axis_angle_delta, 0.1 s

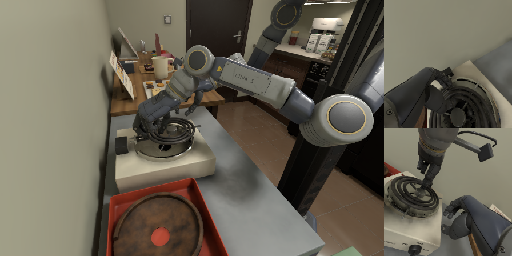R 526 -100 124, 38 -6 -92, 91 -12 39, 20, tips 15 29 124, 24 64 125, 6 64 125, -10 40 66, -21 39 60. L 644 -1 123, 5 -15 -99, -100 -1 -5, 32, tips 15 -24 124, 23 -71 125, 6 -71 125, -10 -43 56, -22 -42 51. Base. Camera 684 459 417, -28 -80 -53, -95 32 2

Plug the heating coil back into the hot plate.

right position: 0.0 0.0 -0.5; gripper: 2.1; thumb: 0.0 0.0 0.0; index: 0.0 0.0 0.0; middle: 0.0 0.0 0.0; ring: 0.0 0.0 0.0; little: 0.0 0.0 0.0
left position: 0.0 0.0 -0.1; rotation: -0.02 1.00 0.03 0.2; gripper: 1.7; thumb: 0.3 -3.1 -1.2; index: -0.1 1.6 -0.5; middle: 0.0 1.4 -0.5; ring: 0.0 0.1 0.0; little: 0.0 0.0 0.0
base: 0.0 0.0 0.0
